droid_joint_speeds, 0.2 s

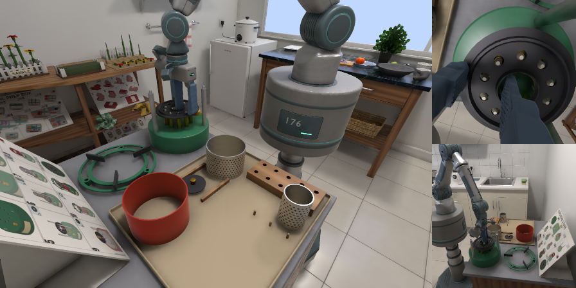R joints 51 35 114 0 30 141, 342 -383 134, 0 0 -100, -20 -98 0, 46. Torso joints 272. Base. Camera 917 19 454, -75 -35 -56, -43 90 2

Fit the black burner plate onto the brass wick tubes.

[0.01, 0.06, -0.01, 0.00, -0.05, -0.01, 0.57, 0.000, 0.000, 0.000, 0.00]
